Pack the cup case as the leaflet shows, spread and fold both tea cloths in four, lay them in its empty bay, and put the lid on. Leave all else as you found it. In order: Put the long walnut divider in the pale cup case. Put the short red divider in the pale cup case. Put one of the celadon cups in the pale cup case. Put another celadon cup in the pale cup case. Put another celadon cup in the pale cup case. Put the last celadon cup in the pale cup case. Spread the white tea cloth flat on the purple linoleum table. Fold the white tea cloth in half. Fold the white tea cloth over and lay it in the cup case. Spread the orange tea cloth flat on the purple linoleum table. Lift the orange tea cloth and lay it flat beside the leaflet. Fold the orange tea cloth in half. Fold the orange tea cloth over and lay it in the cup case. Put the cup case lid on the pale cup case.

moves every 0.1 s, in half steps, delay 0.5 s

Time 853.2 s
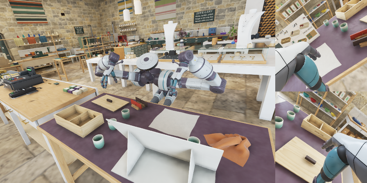C523 R425603554500600500438500421119t521486652i530630654m506630655e377595657 L561606492500600500562499578119t521514652i530370654m506370654e662625533

hold
R500498500 L500498500
R500492500e500504494 L501492502e502490501
R502484501e499504488 L501484502e503482503
R502478501e501500487 L502476501e505474505
R501470502e504490491 L502472501e506466507
R501464502e504482493 L501464502e509458510
R501458502e507474494 L500458500e509448512
R502452501e507470494 L500452500e510440514
R500446500e509466494 L501446502498500501500e511434516
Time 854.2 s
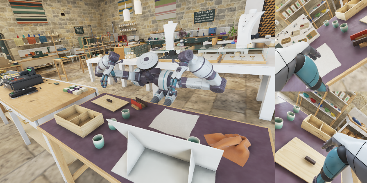C523 R425602554500600500438500421119t521486652i530630654m506630655e377595656 L561605492500600500562499578119t521514652i530370654m506370654e663623534

R500446500e509464495 L501446502e511434516
R500450500e508462500 L500450500e511438516
R500460500498500501500e506468500 L500462500e508448512
R500466500e506472500 L500464500e507454511
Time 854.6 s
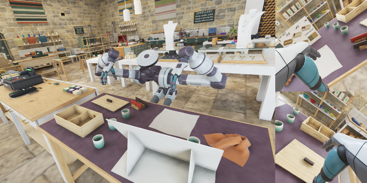C523 R426594554500600500438500421119t521486652i530630654m506630655e378592654 L562597492500600500562499578119t521514652i530370654m506370654e664614535

R500466500e506470500 L500464500e506456509
R502460499e509464502 L500460500e507448511
R502458499e509462502 L502460499e509446512
R500454500e508460500 L500454500e510440514
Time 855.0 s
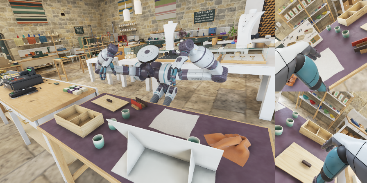C523 R426583554500600500438500421119t521486652i530630654m506630655e380584654 L562587493500600500562500578119t521514652i530370654m506370654e666600539

R500452500e508460500 L500452500e508436514
R500460500e507464502 L500458500e508444512
R498460501e506466500 L500460500e508446512
R498460501e506464500 L499458498e507446511
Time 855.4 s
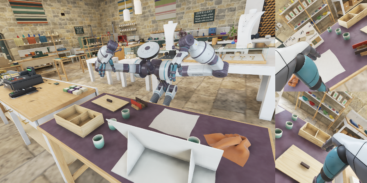C523 R426576554500600499438500422119t521486652i530630654m506630655e381578654 L562579493500600500562500578119t521514652i530370654m506370654e668590541

R500454500e508460500 L500454500e508440512
R500454500e508458500 L500454500e506438513
R500456500e508462498 L500456500e505444511
R500462500e506466498 L500460500e505450509
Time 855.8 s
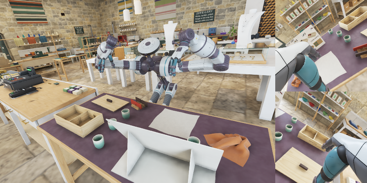C523 R426567554500600499438499421119t521486652i530630654m506630655e383570654 L562571493500600500562500578119t521514652i530370654m506370654e669577544

R499462498e506464498 L499460498e505450509
R499458498e506462498 L499460498e505446511
R500458500e506464498 L500458500e505446509
R500454500e506462498 L501454502e505444509
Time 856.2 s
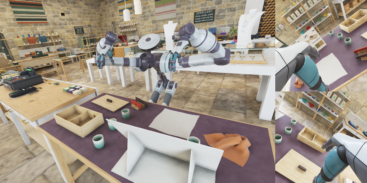C523 R426557554500600499438499421119t521486652i530630654m506630655e384562654 L562561493500600500562500578119t521514652i530370654m506370654e671564546

R500452500e508460498 L498452501e505440511
R500454500e506460498 L500454500e503442510
R500456500e506462498 L500454500e503444510
R500456500e506462498 L500456500e503448510
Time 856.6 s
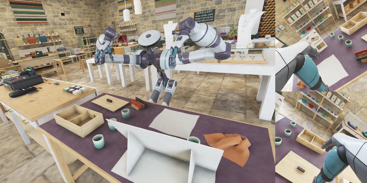C523 R426550554500600499438499421119t521486652i530630654m506630655e385555654 L562553492500600500562500578119t521514652i530370654m506370654e672553548

R500462500e506466498 L500462500e502452508
R500460500e505466496 L500462500e504452507
R500454500e507460496 L499454498e503444510
R500458500e506462498 L500456500e503446510
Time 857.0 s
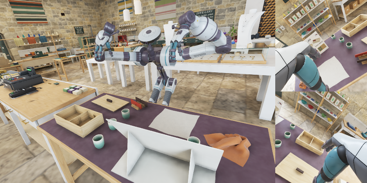C523 R426540554500600499438499421119t521486652i530630654m506630655e386547654 L562543493500600500562500578119t521514652i530370654m506370654e673541551

R500462500e506464498 L500460500e505450509
R500456500e506460498 L500456500e505448509
R500450500e508458498 L500452500e503442512
R500458500e506464498 L501458502e503448512
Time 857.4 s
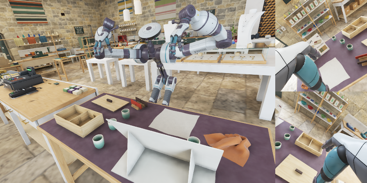C523 R426531554500600499438499421119t521486652i530630654m506630655e388540653 L562535493500600500562500578119t521514652i530370654m506370654e673531552

R501464502e506468498 L500464500e505454509
R500464500e506468500 L500464500e505452509
R500458500e509462502 L500458500e505446511
R500458500e509462502 L500458500e506442513
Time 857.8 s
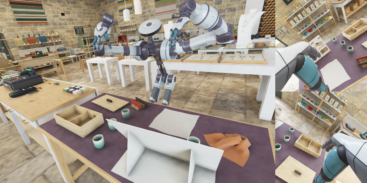C523 R426522554500600499438499421119t521486652i530630654m506630655e389532653 L562526492500600500562500578119t521514652i530370654m506370654e674519554

R500460500e509464502 L500458500e506440513
R500466500e509466504 L500464500e506440513
R500472500e510468506 L499470498e506442513
R499478498e510476506 L499478498e505452511
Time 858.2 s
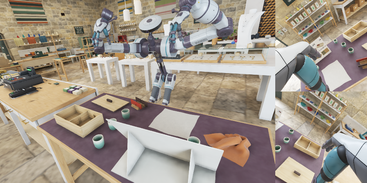C523 R426514554500600499438499421119t521486652i530630654m506630655e390525653 L562517492500600500562500578119t521514652i530370654m506370654e674508556

R497488497e508490498 L499486498e504466507
R497496497502500499500e506502492 Le501482504
R499502498e504508491 L498500499502500499500
R499500498 L498500499
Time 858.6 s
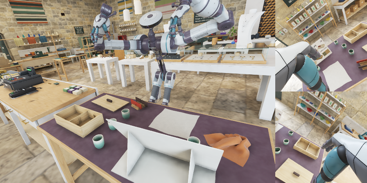C523 R426507554500600499438499422119t521486652i530630654m506630655e392518653 L562510493500600500562500578119t521514652i530370654m506370654e675495559

R500498500
hold
hold
B501501500
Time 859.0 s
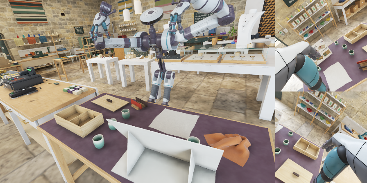C523 R425503554500600500438500421119t521486652i530630654m506630655e394516654 L562506492501600500562500578119t521514652i530370654m506370654e676487561

B507505498
B516512495
B527520491
B537526489
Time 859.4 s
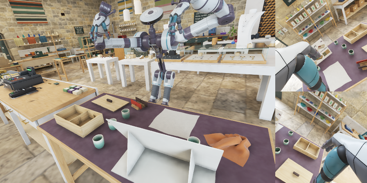C523 R425504553500600500438500421119t521486652i530630654m506630655e394516653 L561507492501600501562499578119t521514652i530370654m506370654e675487561

B544531487
L499504488 B548534486
B548535485
B547533486
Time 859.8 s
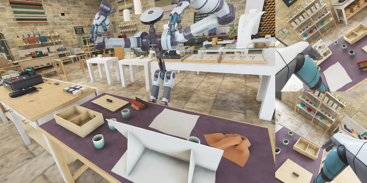C523 R425503553500600500438500422119t521486652i530630654m506630655e393516651 L560505490501600500563500578119t521514652i530370654m506370654e674487557

B542530487
B536525489
B527519491
B516512495
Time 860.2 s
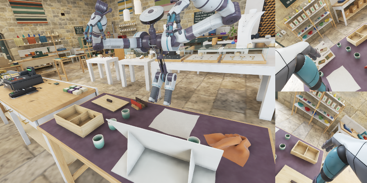C523 R419504535500600500435500424119t521486652i530630654m506630655e392516636 L552507468501600501565499576119t521514652i530370654m506370654e669487532

hold
hold
hold
hold
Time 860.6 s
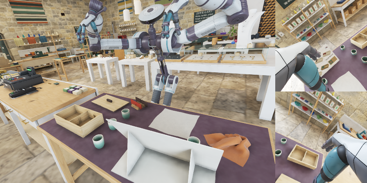C523 R413504518500600500432500427119t521486652i530630654m506630655e389516620 L543507446501600501568499573119t521514652i530370654m506370654e662487506

hold
hold
hold
hold
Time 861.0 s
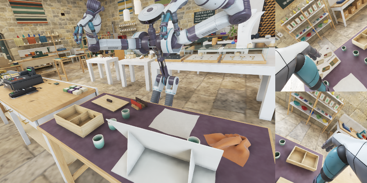C523 R411504514500600501431501427119t521486652i530630654m506630655e388516616 L541507441501600501569499573119t521514652i530370654m506370654e661487500

hold
hold
R523538502498502499500t500501500i500499500m500499500e493492527
R548578501t500504501i500496501m500496500e488480549
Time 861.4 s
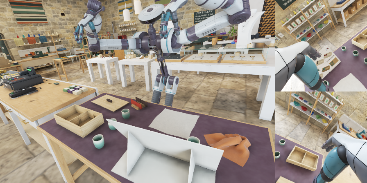C523 R411504515500600500431500427119t521486652i530630654m506630655e388516617 L541507442501600501569499573119t521514652i530370654m506370654e661487500

R562598506498504499500t500507501i500493501m500492500e488474555
R565594509497504497500t500509501i500491501m500490500e492472546
R565596511496504495500t500510500i500490500m500489500e493496529
R563596510496504495500t500511500i500490500m500489500e496524507
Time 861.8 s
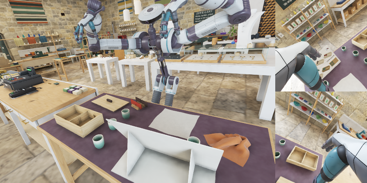C523 R411503515500600500431500427119t521486652i530630654m506630655e388516617 L541506442501600501569499573119t521514652i530370654m506370654e661487500

R562598506496504495500t500511500i500490500m500489500e496542495
R561598504496504495500t500511500i500490500m500489500
R562598506t500511500i500489500m500489500
R562596508497504497500t500511500i500490500m500489500
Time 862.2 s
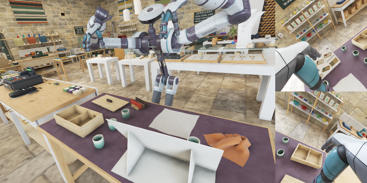C523 R422521515501600499430500429108t522494653i530622655m506623654e387512626 L541506442501600501569499573119t521514652i530370654m506370654e661487500

R565596509497504497500t500511500i500489500m500489500e504546476
R564596507497504497500t500510500i500489500m500489500
R562596508t500509500i500489500m500489500
R562596506497504497500t500509500i500489500m500489500
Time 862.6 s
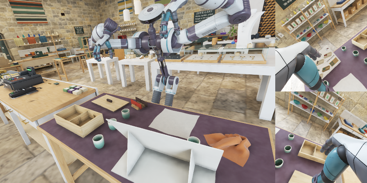C523 R435540517503600496428500431082t522507653i530609655m506609654e386518626 L541506442501600501569499573119t521514652i530370654m506370654e661487500

R562598506497504497500t500509500i500494500m500490500e514556467
R562596508497504497500t500509500i500494500m500495500e515556465
R562594508497502497500t500501500m500499500e520558466
R562598508497504497500t501508498i500490498m500496499e523566463
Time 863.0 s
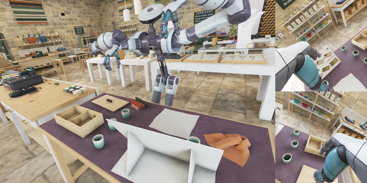C523 R449560518505600493426500433055t522520653i530595655m506595655e387528621 L541506442501600501569499573119t521514652i530370654m506370654e661487500

R562594506t500501500i500498500m500498500e527566463
R564598507498504499500t500501500i500498500m500499500e531570461
R562596508497504497500t500507499i500496499m500498499e532570466
R562598508497504497500t500501500i500501500m500501500e535574470
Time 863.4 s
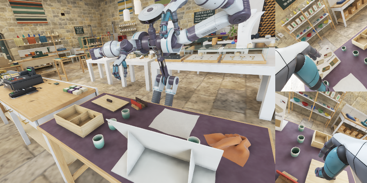C523 R461580519507599491424500435033t522531653i530585655m506583655e389540614 L541506442501600501569499573119t521514652i530370654m506370654e661487500

R562596508495504497500e538574471
R558590507m500501501e539568475
R539560506498502499500e525544485
Ri500501500e511516495
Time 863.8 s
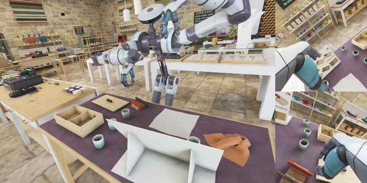C523 R474599520508599489422500437026t522534653i530580655m506581654e395553606 L541506442501600501569499573119t521514652i530370654m506370654e661487500

hold
hold
R498520501
R498538501
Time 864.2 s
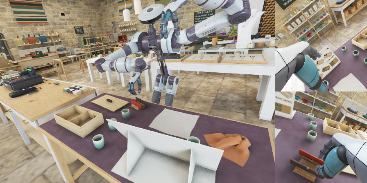C523 R487619522510599487421500439025t522536653i530580654m506581654e402568600 L541506442501600501569499573119t521514652i530370654m506370654e661487500

R497550503502500499500e501520512
R496544501e501516510
R498538501e503514510
R501530502e502514508
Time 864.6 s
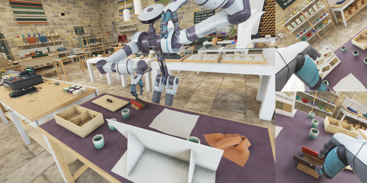C523 R489621522510598486420500439026t522535653i530581654m506581655e403570599 L541506442501600501569499573119t521514652i530370654m506370654e661487500

R500516500e501506504
hold
hold
Rt500501500i500499500m500498500
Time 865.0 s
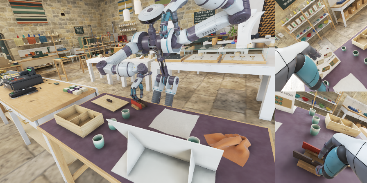C523 R488630522510599487421500439026t522535653i530581654m506581655e404574601 L541506442501600501569499573119t521514652i530370654m506370654e661487500

Rt500504500i500495500m500495500
Rm500495500
Ri500495500m500494500
Rt500503500i500495500m500494500
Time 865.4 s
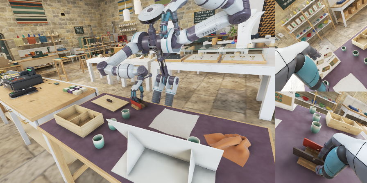C523 R488634522511599487421500439026t522535653i530581654m506581655e404576602 L541506442501600501569499573119t521514652i530370654m506370654e661487500

Rt499503500i500495500m500494500
Ri500495500m500494500
Rt500503501i500495500m500494500
Rt500503501i500495500m500494500
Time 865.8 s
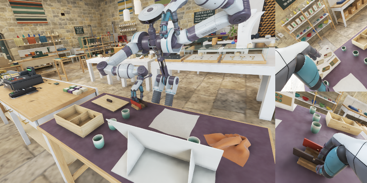C523 R488634522511599487421500439019t522538653i530577655m506577655e404576602 L541506442501600501569499573119t521514652i530370654m506370654e661487500

Rt500504500i500495500
Rt500502499i500499499m500499499
Rt501510497i500495498m500496498
Rt502519493i500490495m500494496
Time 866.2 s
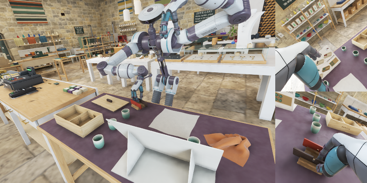C523 R488634522511599487421500439010t521541653i530572655m506570655e404576602 L541506442501600501569499573119t521514652i530370654m506370654e661487500

Rt503524491i499486494m501491495
Rt502522492
Ri499486494
hold
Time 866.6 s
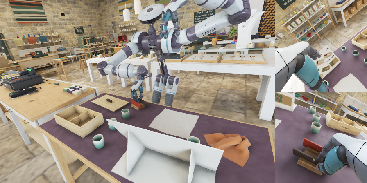C523 R488634522511599487421500439004t521543654i530567655m506566655e404576602 L541506442501600501569499573119t521514652i530370654m506370654e661487500

hold
hold
hold
hold
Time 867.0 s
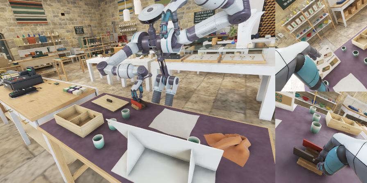C523 R488634522511599487421500439000t522546653i529566654m506566654e404576602 L541506442501600501569499573119t521514652i530370654m506370654e661487500

R500474500
R498446499500502500500e493476489
R485424490500508500500e490464486
R467422478500514500500e489462489
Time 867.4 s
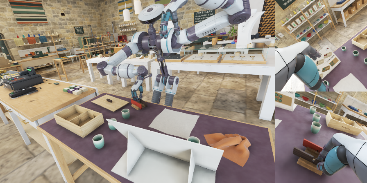C523 R488634522511599487421500439000t521545653i529566654m506566654e404576602 L541506442501600501569499573119t521514652i530370654m506370654e661487500

R439440461500522500500e489468497
R417466448500530500500e488478503
R405484439500532500500e491484505
R404486437500532500500e492484502
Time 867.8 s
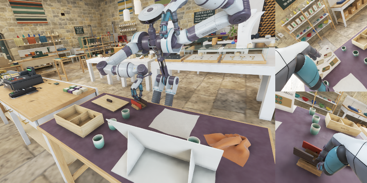C523 R488629522510598486420500440000t521545653i529566654m506566654e404574601 L541506442501600501569499573119t521514652i530370654m506370654e661487500

R403486435500530500500e496484499
R404486437500530500500e497484497
R404486437499528502500e500484492
R404486437499528502500e503486487
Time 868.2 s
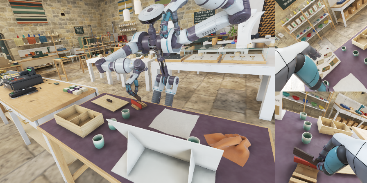C523 R477617515509598485412500452000t521545653i529566654m506566654e401567601 L541506442501600501569499573119t521514652i530370654m506370654e661487500

R402488438499530502500e505486482
R402490436498530501500e506488478
R403494435498530501500e511488472
R404498437499528502500e514490467
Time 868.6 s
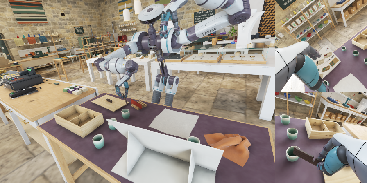C523 R457614502506599484404501472000t521545653i529566654m506566654e400564601 L541506442501600501569499573119t521514652i530370654m506370654e661487500

R403494435499528502500e519488464
R403498435499530502500e522488459
R403498435499530502500e527486453
R404502437499530502500e531488448
